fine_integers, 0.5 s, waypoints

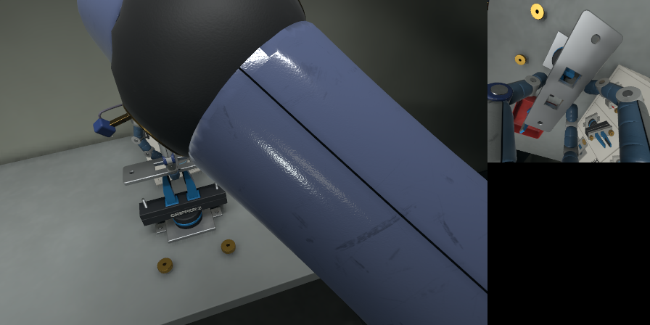R 654 -24 162, 0 0 -100, 91 -41 0, 48, tips 0 -40 147, 21 18 145, -22 18 144. Camera 214 144 492, 62 -48 -62, -66 -75 -8
65391,-2363,16181,26326,17090,8,4840,0,-4017,14685,2138,1834,14451,-2165,1816,14434

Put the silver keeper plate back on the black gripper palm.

65285,-2293,13559,26400,16975,5,3397,0,-2029,14084,1372,799,14049,-1477,795,14034
